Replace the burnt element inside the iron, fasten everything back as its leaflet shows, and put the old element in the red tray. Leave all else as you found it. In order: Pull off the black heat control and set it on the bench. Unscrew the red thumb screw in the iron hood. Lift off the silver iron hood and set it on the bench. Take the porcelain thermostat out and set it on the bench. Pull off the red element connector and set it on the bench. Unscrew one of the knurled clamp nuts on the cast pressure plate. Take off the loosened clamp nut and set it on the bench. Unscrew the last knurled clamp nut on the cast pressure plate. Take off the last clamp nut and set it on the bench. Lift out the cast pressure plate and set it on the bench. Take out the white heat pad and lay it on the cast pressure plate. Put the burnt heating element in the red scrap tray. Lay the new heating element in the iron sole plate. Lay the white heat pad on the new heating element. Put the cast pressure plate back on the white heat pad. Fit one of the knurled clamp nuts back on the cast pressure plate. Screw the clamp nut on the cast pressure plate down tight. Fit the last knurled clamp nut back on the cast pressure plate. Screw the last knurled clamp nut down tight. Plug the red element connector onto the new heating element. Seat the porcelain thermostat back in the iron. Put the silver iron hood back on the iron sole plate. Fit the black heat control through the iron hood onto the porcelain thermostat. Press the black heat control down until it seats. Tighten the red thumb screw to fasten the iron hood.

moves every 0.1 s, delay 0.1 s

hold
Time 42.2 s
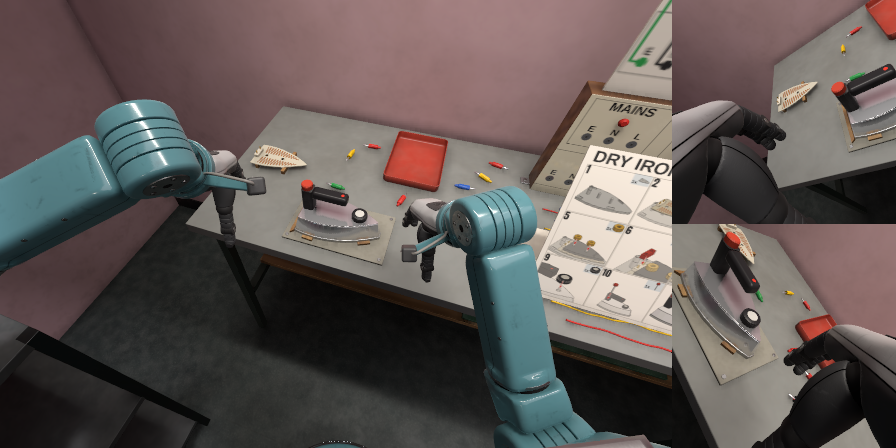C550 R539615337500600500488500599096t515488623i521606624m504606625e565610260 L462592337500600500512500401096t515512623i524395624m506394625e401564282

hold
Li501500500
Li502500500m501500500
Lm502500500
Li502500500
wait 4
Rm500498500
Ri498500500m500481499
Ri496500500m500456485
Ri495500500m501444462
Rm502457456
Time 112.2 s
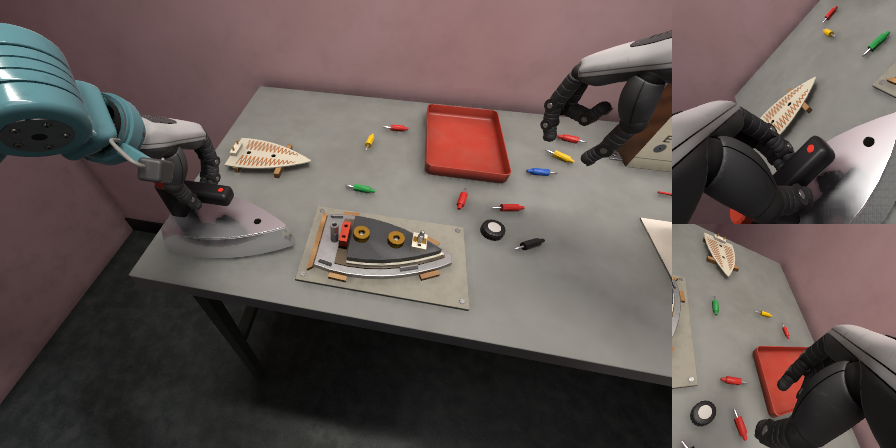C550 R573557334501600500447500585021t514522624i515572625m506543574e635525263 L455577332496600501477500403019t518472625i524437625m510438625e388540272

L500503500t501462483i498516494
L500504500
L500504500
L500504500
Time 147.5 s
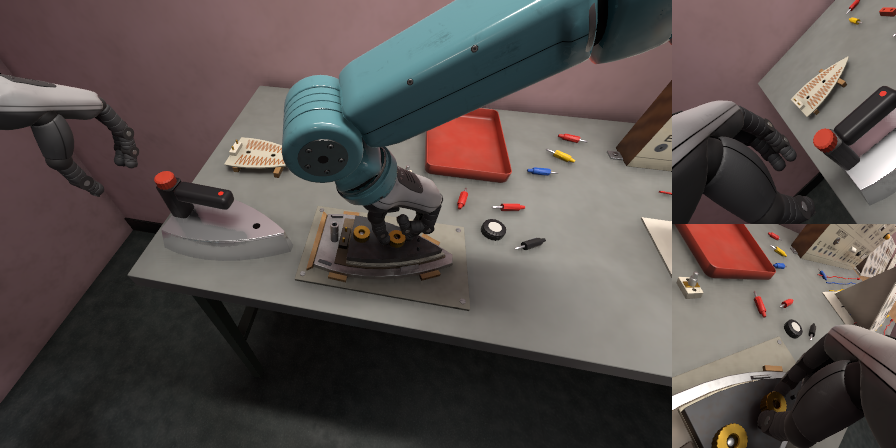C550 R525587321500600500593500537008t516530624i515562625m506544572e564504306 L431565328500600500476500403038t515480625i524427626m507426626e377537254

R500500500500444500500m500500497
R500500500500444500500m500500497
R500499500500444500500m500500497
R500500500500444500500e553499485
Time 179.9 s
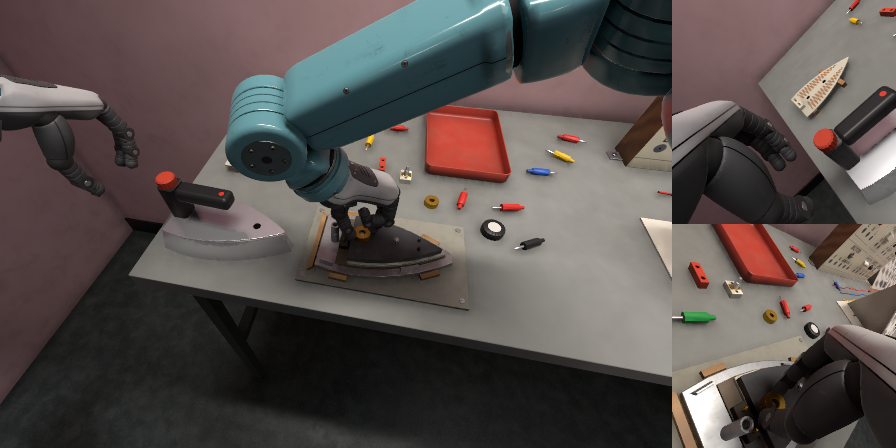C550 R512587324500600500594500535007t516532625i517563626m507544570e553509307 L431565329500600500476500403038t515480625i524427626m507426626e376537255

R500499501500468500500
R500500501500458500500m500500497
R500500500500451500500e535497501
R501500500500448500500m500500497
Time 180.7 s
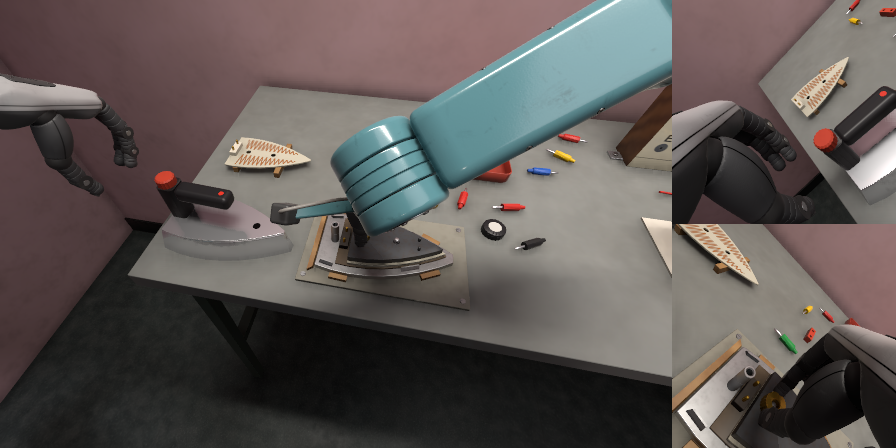C550 R512587324500600500502500600007t516531625i515562626m507544564e577507306 L431565329500600500476500403038t515480625i524427626m507426626e376536254

R501500501499449500500e543502485
R501500500499451500500
R500500500499455500500e519495489
R501500501499463501500
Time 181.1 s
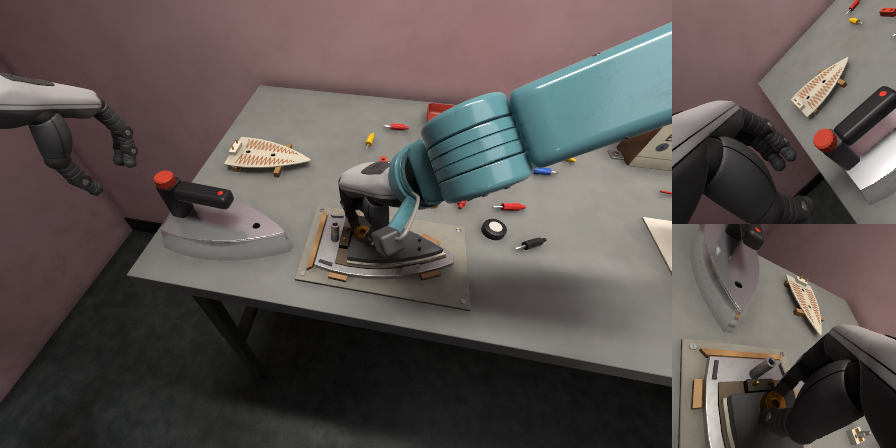C550 R512586323501600500433501574007t516532625i515563626m507545563e594507300 L431564328500600500476500403038t515480625i524427626m507426626e376536254

R501500501500471501500
R500500502500474501500e506510501
R499500502500472500500e514532506
R500500501500468500500e516549509
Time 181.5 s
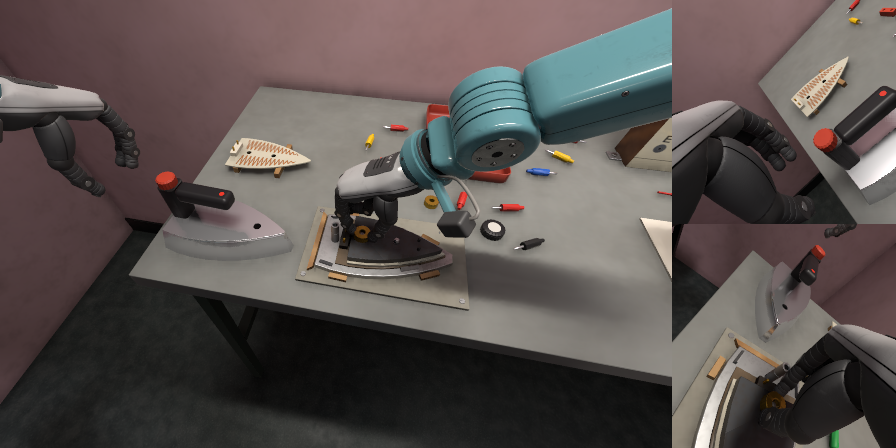C550 R512587324501600501405500531007t517531625i515562626m507545563e599511300 L431565329500600500476500403038t515480625i524427626m507426626e376537255

R500500501499466500500e510554510
R500500501499462500500
R500501501499455500500
R500500501500449500500
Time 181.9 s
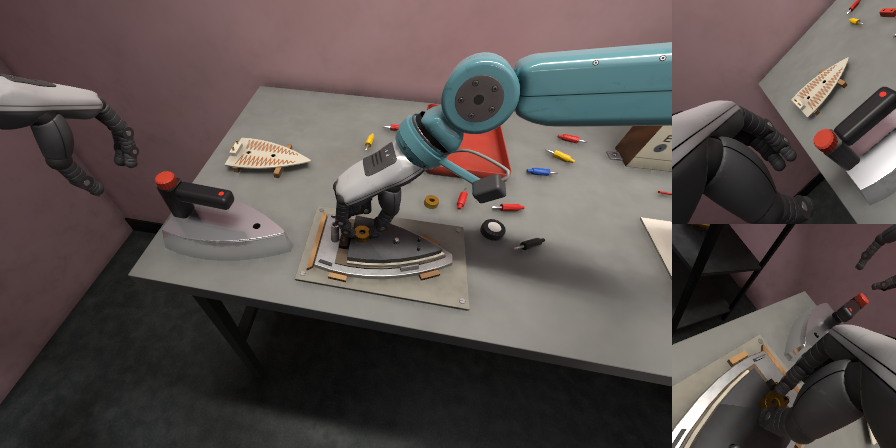C550 R512587324501600500402501479007t517532625i515563626m507545563e598529305 L431565329500600500476500403038t515480625i524427626m507426626e376536255

R500500500500447500500e461514518
R500500500500447500500t499522492
R500500500499447499500e451505514
R499500500499447499500e449499511
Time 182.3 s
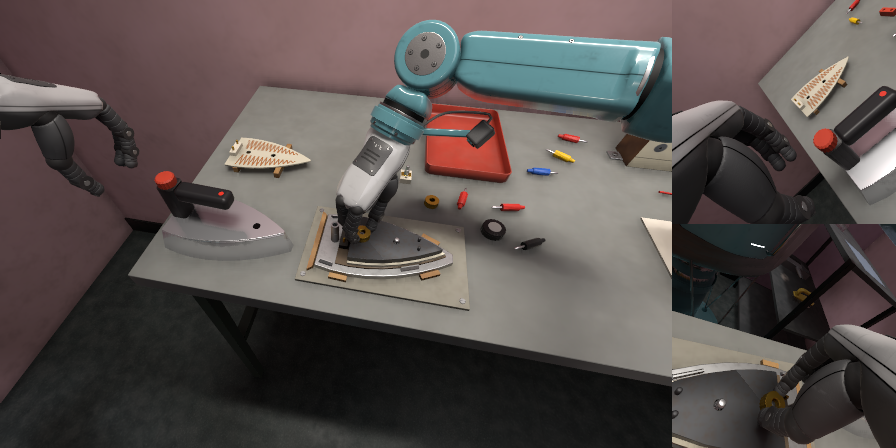C550 R512587324499600501444500417007t517532625i515563626m507545563e581534311 L431565329499600500476500403038t515480625i524427626m507426626e376536254

R499500500500447499500e450495507
R499500500500457499500
R499500500500477499500
hold
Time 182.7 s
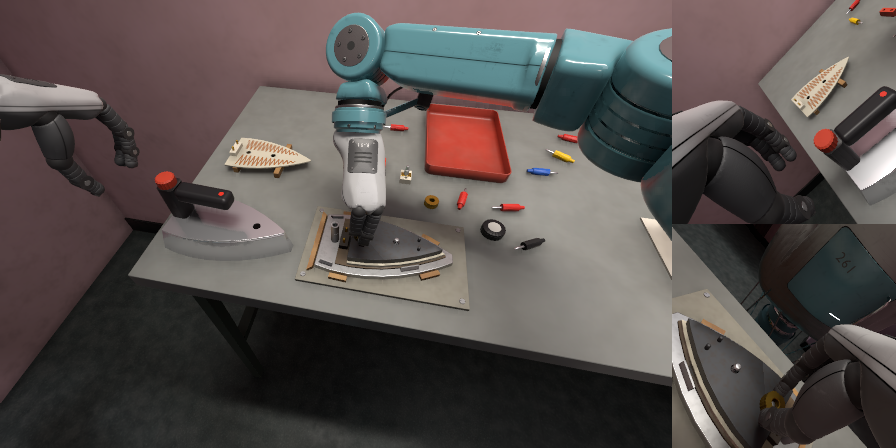C550 R512587324499600500506500400007t517532625i515563626m507545563e566533313 L431565329500600500476500403038t515480625i524427626m507426626e376536255

hold
hold
Rt500518494i503482494
Rt500507498i501493498
R500498500500502499500t500499500i500501500
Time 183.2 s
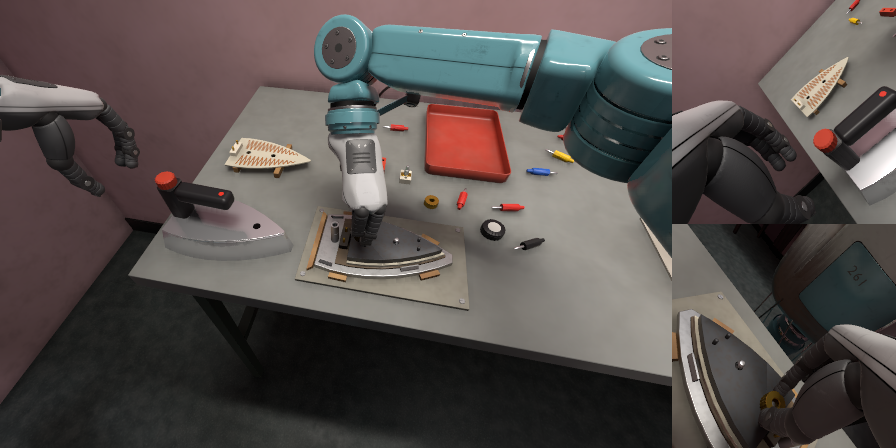C550 R512587324499600500509500400008t517532625i516563626m507545563e565533313 L431565329500600500476500403038t515480625i524427626m507426626e376536255

R500497500500508499500t500499500
R500497500501526500500t500498500i500501500e521497499
R500498500501545500500t500498500i500502500
R501499500500554500500t500495500i500505500m500500501e549497492
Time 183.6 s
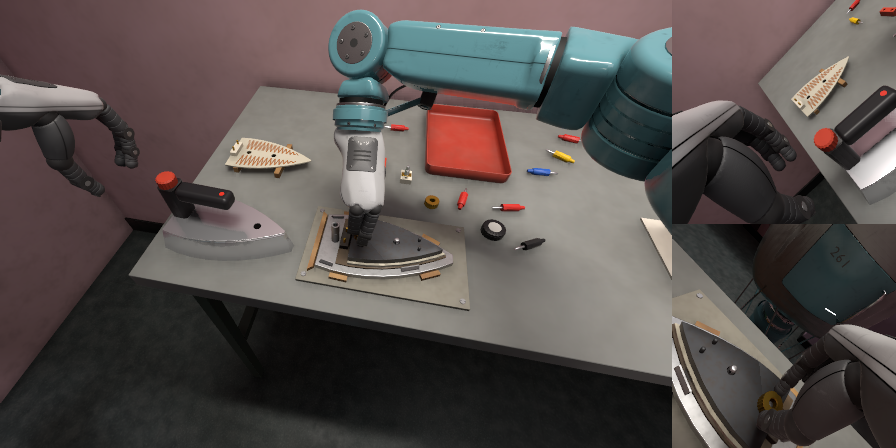C550 R512586324500600501473501404012t516529625i515566626m507545563e574532312 L431565329500600500476500403038t515480625i524427626m507426626e376536254

R501500500499556500500t499496499m500499505
R500500500499557500500i500502499m500498507e550491484
R500500500500557501500t499499500m500498508
R500499500500553501500m499500506e537481481
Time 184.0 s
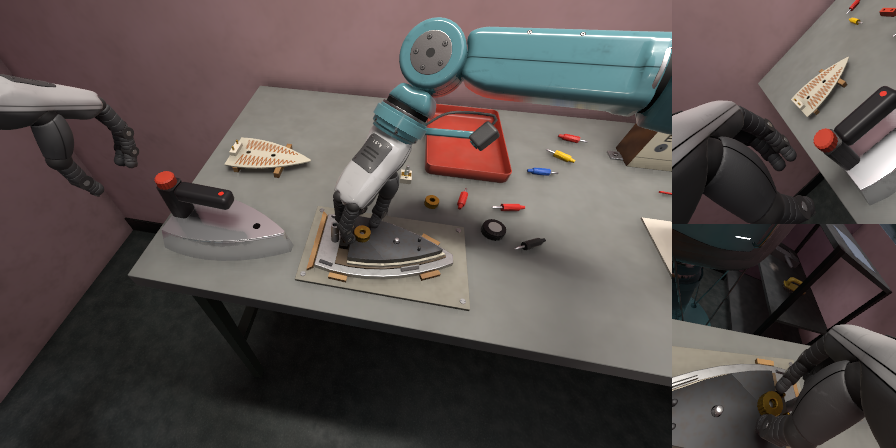C550 R512586324501600501417501445016t516525624i515569625m507543568e590530308 L431565329500600500476500403038t515480625i524427626m507426626e376536254

R500500500500549501500i500499500m499501505e523470483
R500500500500543501500m500500502
R500499499500536501500m500500502e502465489
R501500499500531501500
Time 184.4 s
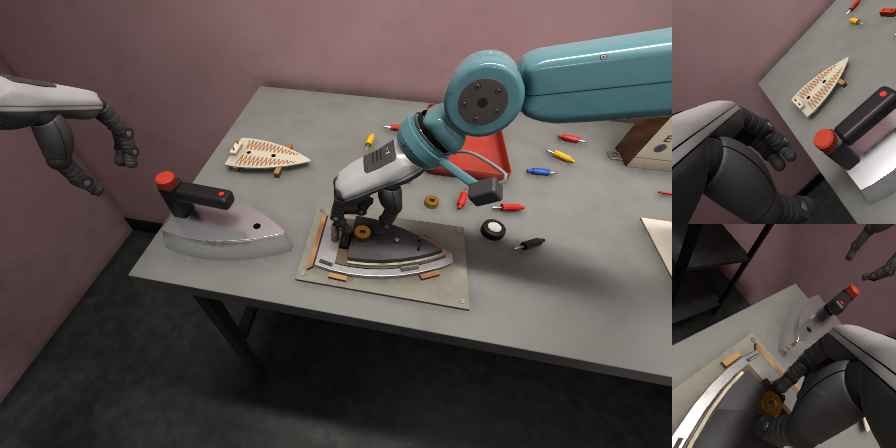C550 R512586324501600500401501515016t515525625i516569625m506543573e600515301 L431565329500600500476500403038t515480625i524427626m507426626e376536254

R500500499500530500500e497480495
R500500498499532500500e502502501
R500500500500535500500e503518505 Le500499500
R500500502500537500500e498523509
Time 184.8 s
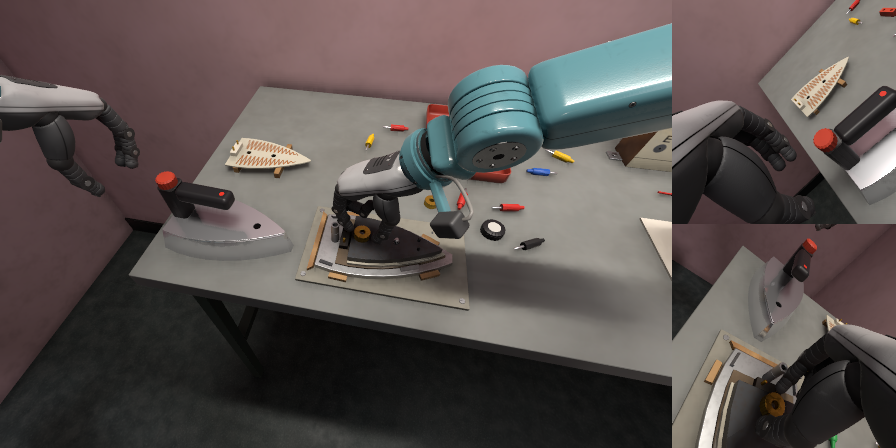C550 R512587323501600499415501552016t515525625i516568625m506543574e600511300 L431565329500600500476500403038t515480625i524427626m507426626e376536255

R499499502501543500500
R499500501501550500500
R499499500501555501500e456494517
R500500500500557500500
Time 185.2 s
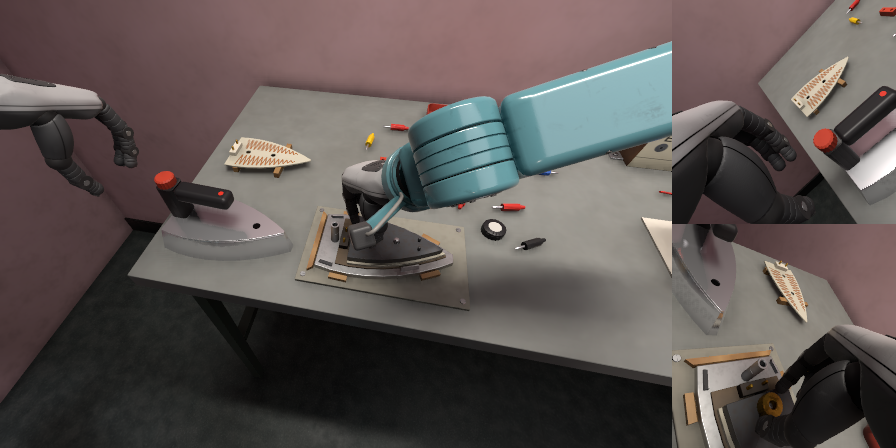C550 R512586324500600500474500597016t515525625i516568625m506543574e589517306 L431565329500600500476500403038t515480625i524427626m507426626e376536254

R500500500500557499500e442493513
R500501500500557499500
R500500500500557499500e451501506
R500501499500557499500e456503503
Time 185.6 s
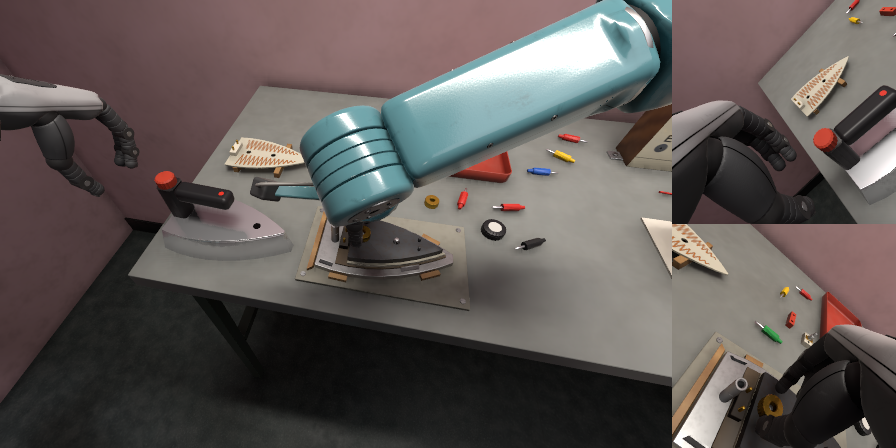C550 R512586324499600500554501584016t515525625i516568625m506543574e568516310 L431565329499600500476500403038t515480625i524427626m507426626e376536254

R500500499499556499500e459491497
R500500499499556499500e462488494
R499499500500540499500
R499500500501518500500
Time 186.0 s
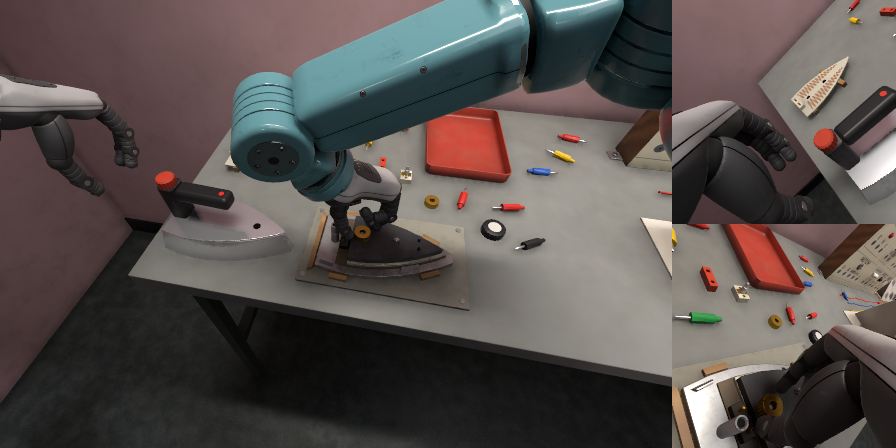C550 R512586324500600499597500526016t515525625i516568625m506543574e553514309 L431565329500600500476500403038t515480625i524427626m507426626e377536254

hold
hold
hold
R500502500t500505500i500497500e499497499
R500503500499499500500t500506500i500496500
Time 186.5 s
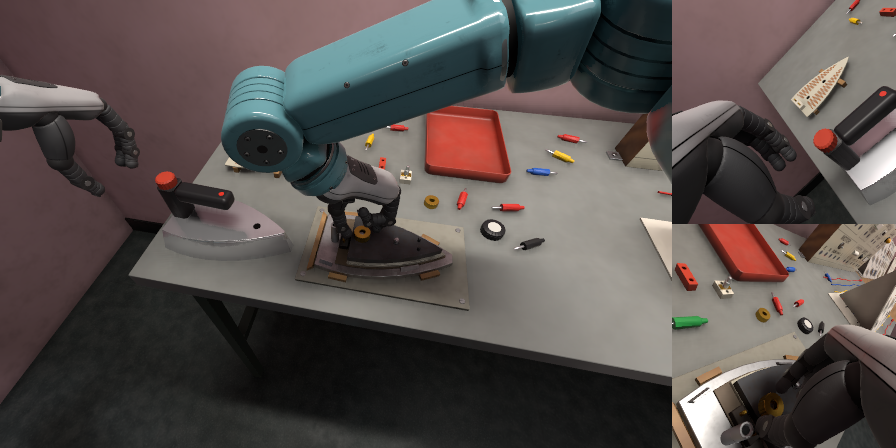C550 R512586324500600500598500522016t515525625i516568625m506543574e553514309 L431565329500600500476500403038t515480625i524427626m507426626e376536254

R500502500i500496500
R500501500500499500500t500505500i500496500
R500500500500498500500t500502499i500498499
R500500500500494500500t500508498i501493498m500500498
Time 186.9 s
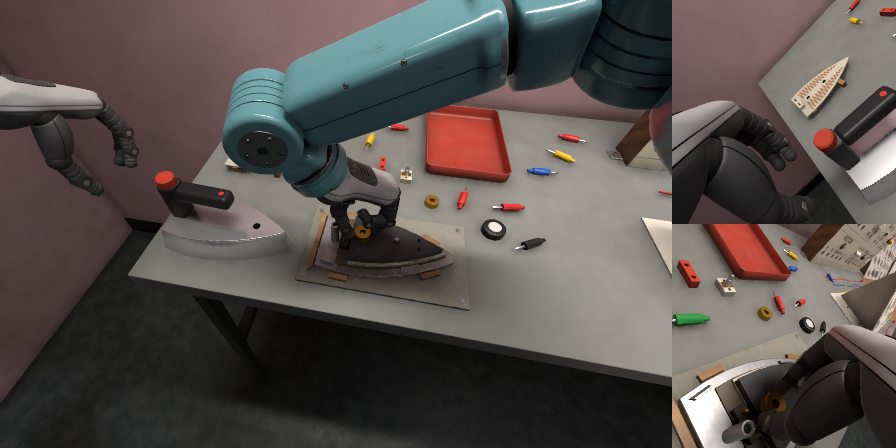C550 R512587324500600500597500524009t516530625i516565626m506543574e553513308 L431565329500600500476500403038t515480625i524427626m507426626e376536254

R500500500500475500500t501513496i502487496m500500497
R500500500500456500500t501515495i502485495
R500500500500446500500t501515495m500500497e526486497
R500500500500444500500m500500497
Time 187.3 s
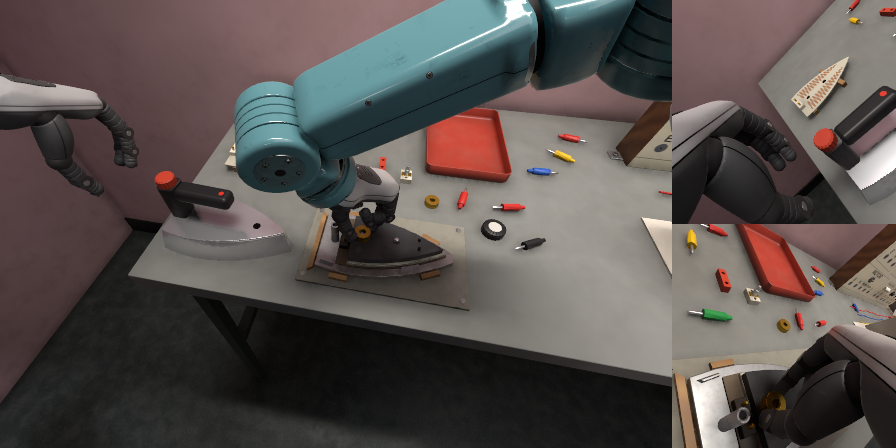C550 R512587324500600499578500563007t516531624i516564625m506543572e560510308 L431565329500600500476500403038t515480625i524427626m507426626e376536254

R500500500500443500500i502486496m500500497e542488495
R500500500500444501500m500500497
R501500500500444501500e554499491
R501500501500444500500m500500497
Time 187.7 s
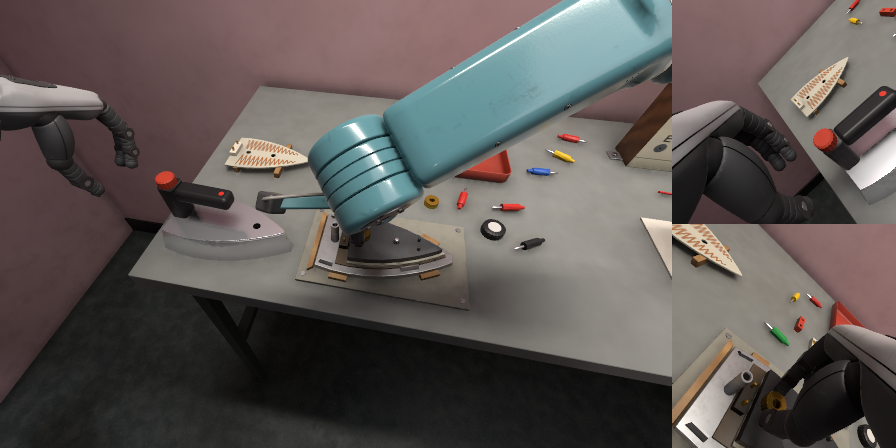C550 R512587324501600500516500599007t516531624i516563625m506544568e573507307 L431565329500600500476500403038t515480625i524427626m507426626e376536254

R500500500500444500500e551503485
R500500500500446500500m500500497
R500500501499455500500e527497487
R500500501499466501500e509490491
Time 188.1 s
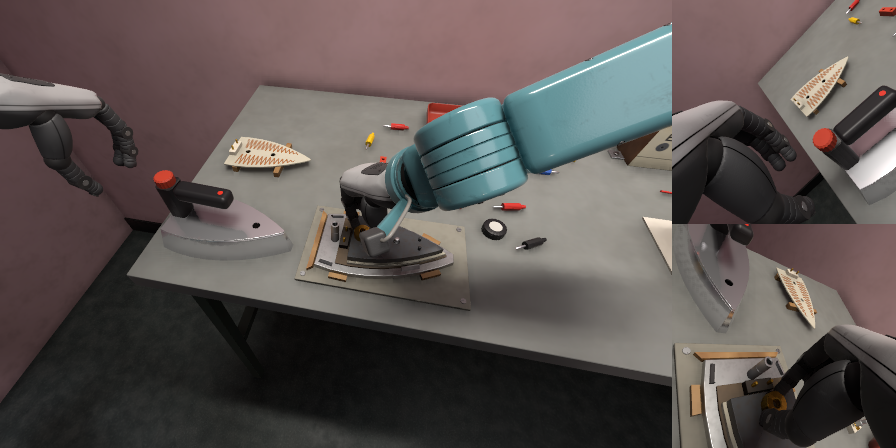C550 R512586323501600500433501574007t515531624i516564625m506544565e595506299 L431564328500600500476500403038t515480625i524427626m507426626e376536254

R500500500500471501500m500501498
R500500501500473500500
R500500501500474500500e503503500
R499500501500475500500e513525505
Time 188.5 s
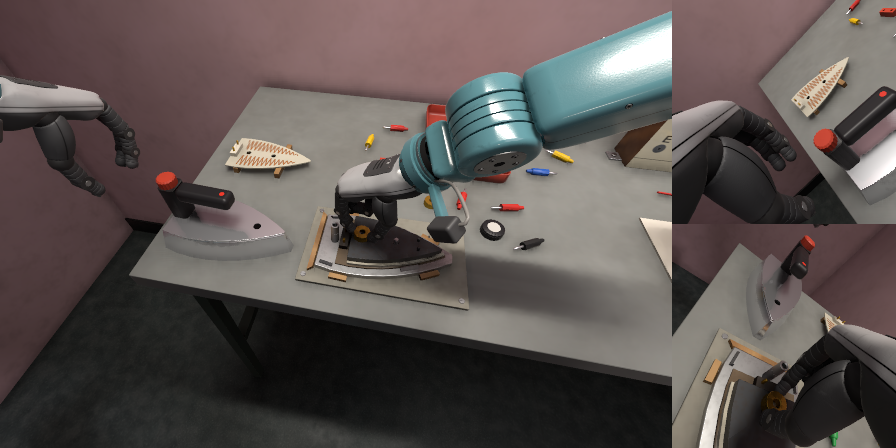C550 R512587324501600500408501540008t516531624i516564625m506545563e596505299 L431565329500600500476500403038t515480625i524427626m507426626e376536254

R500500501500475500500e515539508
R500500501500474500500e513543508
R500500501500469500500e506548510
R500500500500458500500e492548514
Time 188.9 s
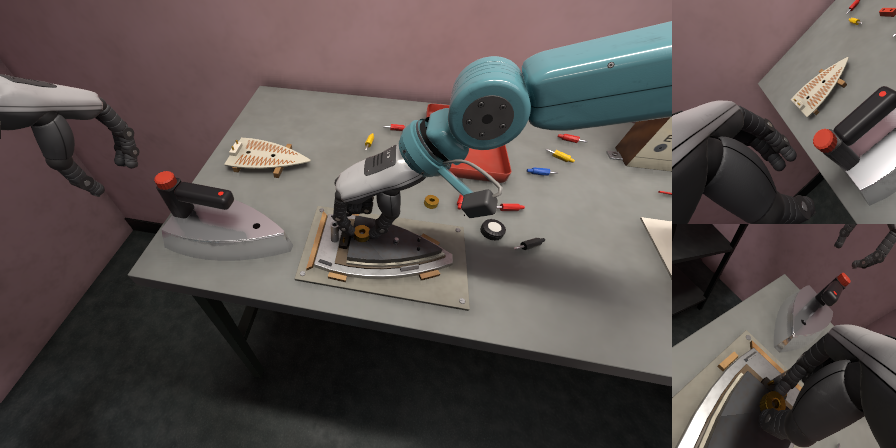C550 R512587324500600500400500504008t516531624i516563625m506545562e601522302 L431565329500600500476500403038t515480625i524427626m507426626e376536254

R500501501500449500500
R500500500500444500500
R500500500500443500500
R500501500500443499500e449507517
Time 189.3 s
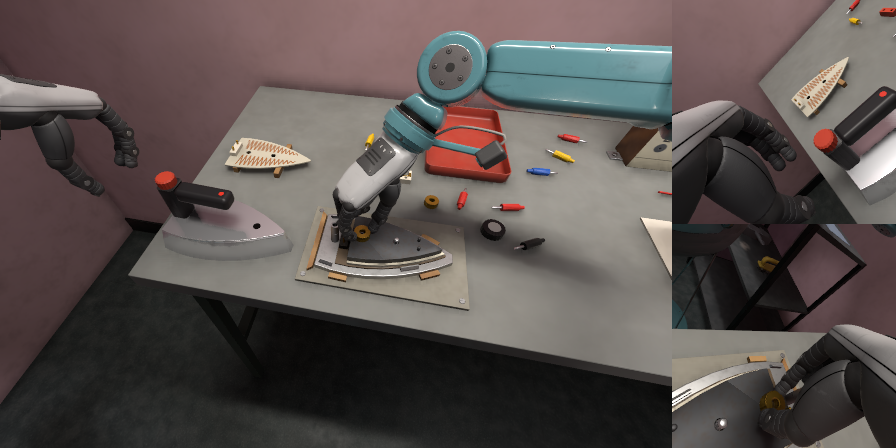C550 R512587324499600501423500436008t517531624i516563625m506545562e588534309 L431565329499600500476500403038t515480625i524427626m507426626e376536255

R500501500500443499500e446499513
R500500500500443499500e446495509
R500500500500451499500
R500500500500472498500
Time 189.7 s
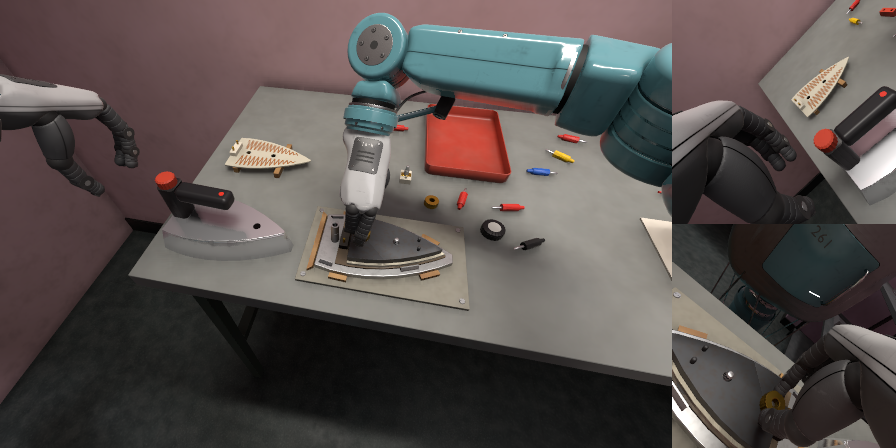C550 R512587324498600500493500400008t517531624i516563625m506545562e568533313 L431565329499600500476500403038t515480625i524427626m507426626e376536255

hold
R500500500501498499500
Rt499515496
Rt499513496i502488496
